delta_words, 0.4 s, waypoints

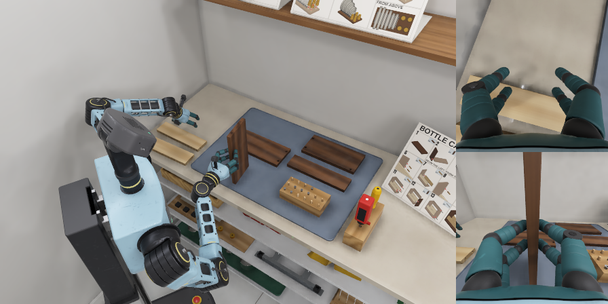R -70 1105 1091, 53 0 85, 85 -1 -53, 9, tips 18 -12 130, 19 13 131, -19 13 131, -19 -12 131. L -287 1212 1443, 22 82 53, 93 0 -38, 70, tips 19 43 131, 19 -43 131, -19 -43 131, -19 43 131. Base. Camera 1291, -6 71 71, 100 8 0

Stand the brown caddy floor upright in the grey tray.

R left 1 down 5 tipaway 0 close 9t500526485i500459467m500457467r500540468 L right 0 tipaway 0 open 1t500500500i500500500m500500500r500500500 B500500500
